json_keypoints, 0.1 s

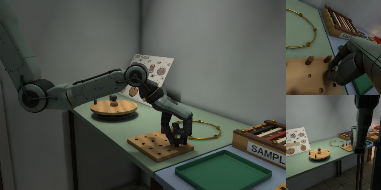R 546 -418 42, 4 -4 -100, 71 -70 6, 2, tips 19 38 148, 22 67 150, 8 52 87, -13 49 77. Base. Camera -20 -947 380, 60 77 -23, 79 -62 1
{"arm": {"points": [540.5, -412.9, 162.2, 537.7, -410.2, 41.7, 553.5, -425.7, 43.1], "thumb": [19.3, 38.1, 148.4], "index": [22.2, 66.5, 150.4], "middle": [7.6, 52.1, 86.7], "ring": [-13.4, 48.5, 76.8]}, "base": [0.0, 0.0, 0.000]}

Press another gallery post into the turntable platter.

{"arm": {"points": [540.4, -412.8, 162.4, 538.4, -410.9, 42.0, 552.7, -424.8, 43.2], "thumb": [20.5, 51.4, 145.0], "index": [23.8, 53.5, 145.6], "middle": [7.6, 52.1, 82.7], "ring": [-13.4, 48.5, 73.8]}}
